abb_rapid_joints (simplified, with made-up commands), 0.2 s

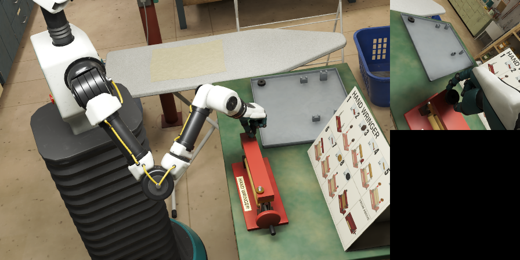R joints 10 37 126 39 -91 11, 443 -310 179, 0 0 -100, 98 21 0, 4, tips -2 34 124, 32 63 125, 6 45 74, -10 41 66, -21 40 60. Torso joints 445. Base. Camera -82 -1406 1291, 22 71 -66, 90 -40 -14
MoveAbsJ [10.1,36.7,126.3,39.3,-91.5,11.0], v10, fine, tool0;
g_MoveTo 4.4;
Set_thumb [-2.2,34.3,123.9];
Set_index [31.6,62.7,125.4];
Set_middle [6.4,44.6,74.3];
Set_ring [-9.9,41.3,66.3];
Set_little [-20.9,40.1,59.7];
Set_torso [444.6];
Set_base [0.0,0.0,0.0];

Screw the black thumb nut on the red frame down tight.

g_MoveTo 0.0;
Set_thumb [7.8,38.7,123.9];
Set_index [26.4,55.4,123.5];
Set_middle [6.4,44.5,74.3];
Set_ring [-9.9,41.3,65.6];
Set_little [-21.0,40.1,59.3];
Set_base [-0.1,0.0,0.0];
